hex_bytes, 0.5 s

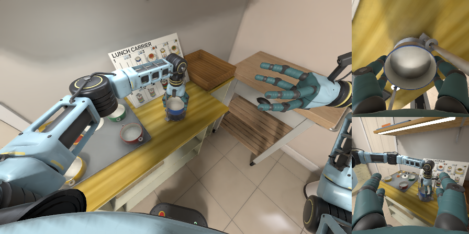R 228 211 272, -95 7 32, 32 3 95, 112, tips 19 -66 131, 19 66 131, -19 66 131, -19 -66 131. L -1 491 475, -1 100 0, 98 1 -20, 87, tips 19 52 131, 19 -52 132, -19 -53 131, -19 53 132. Base. Camera 565, 0 78 62, 100 0 0

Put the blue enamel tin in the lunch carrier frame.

80080080080080080000080080080080080080080080080080080080080780A92680080080057E8018A88027F370D80D7F36FF80D7F38FE803800800800
